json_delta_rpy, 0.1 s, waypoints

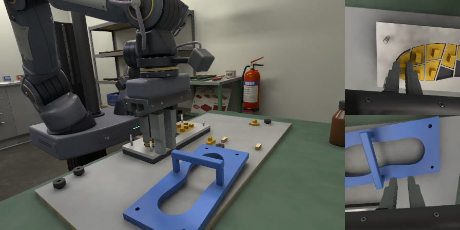R 590 -216 119, 1 0 -100, 0 -100 0, 17. L 419 -97 61, 0 0 -100, 0 100 0, 9. Base. Camera 831 -477 266, -62 74 -25, 77 63 -6

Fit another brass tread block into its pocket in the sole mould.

{"right": {"position": {"x": -0.5, "y": 0.4, "z": 0.4}, "rotation": {"roll": 0.0, "pitch": -0.1, "yaw": 0.8}}, "left": {"position": {"x": -1.3, "y": 1.5, "z": -8.0}, "rotation": {"roll": 0.0, "pitch": 0.4, "yaw": 0.5}, "grip": 0.00}, "base": {"forward": -0.2, "left": 0.2, "turn_left": 0.0}}
